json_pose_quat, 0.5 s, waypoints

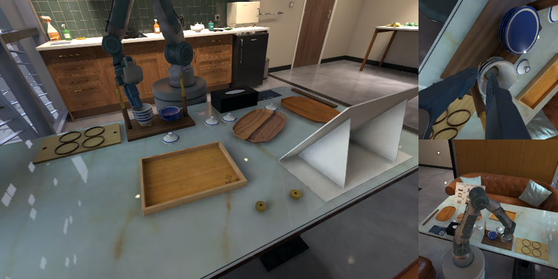R 198 -378 842, 39 -1 -92, 92 0 39, 22. Base. Camera 988 -703 1187, -60 57 -56, 71 71 -3
{"arm": {"position": [0.198, -0.378, 0.842], "rotation": [0.144, 0.692, 0.694, 0.139], "gripper": 0.022}, "base": [0.000, 0.000, 0.000]}

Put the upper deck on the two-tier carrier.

{"arm": {"position": [0.155, -0.417, 0.894], "rotation": [0.130, 0.717, 0.676, 0.109], "gripper": 0.062}}
